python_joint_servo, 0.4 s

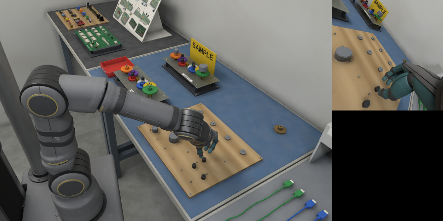R joints -2 -5 -12 122 36 39 -64, 444 8 42, 0 0 -100, 87 50 0, 19, tips 12 23 105, 20 55 106, 5 55 106. Torso joints 362. Base. Camera 179 -505 669, 20 74 -64, 97 -25 1
arm.servo_j([-0.030, -0.092, -0.208, 2.125, 0.629, 0.688, -1.110])
arm.gripper.move(0.019)
arm.move_thumb(0.012, 0.023, 0.105)
arm.move_index(0.020, 0.055, 0.106)
arm.move_middle(0.005, 0.055, 0.106)
torso.move(0.362)
base.move(0.000, 0.000, 0.000)

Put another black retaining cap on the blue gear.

arm.servo_j([-0.029, -0.085, -0.212, 2.131, 0.639, 0.679, -1.128])
arm.gripper.move(0.020)
